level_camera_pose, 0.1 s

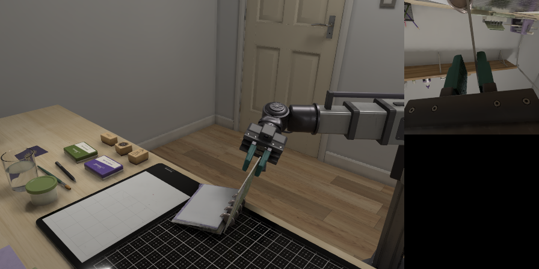R 117 360 625, -41 28 -87, 90 27 -34, 19. Base. Camera 468, 0 42 91, 100 -1 0
R529590406459528413590527466019 B500500500

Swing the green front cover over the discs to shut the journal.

R527590407461526412592507461013
